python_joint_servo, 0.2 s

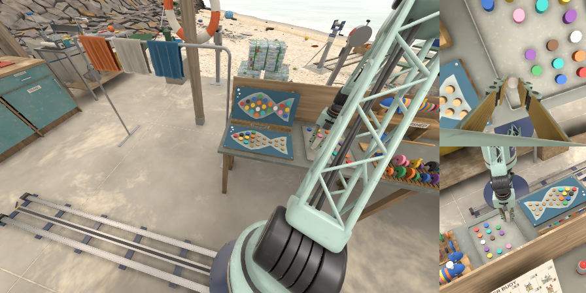R joints 64 46 105 0 28 7, 367 -689 59, 0 -1 -100, -95 -32 0, 30. Torso joints 163. Base. Camera 50 174 772, 60 -32 -73, -46 -89 0
arm.servo_j([1.116, 0.807, 1.835, -0.001, 0.494, 0.126])
arm.gripper.move(0.030)
torso.move(0.163)
base.move(0.000, 0.000, 0.000)

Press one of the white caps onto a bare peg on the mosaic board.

arm.servo_j([1.066, 0.762, 1.868, -0.003, 0.513, 0.176])
arm.gripper.move(0.001)
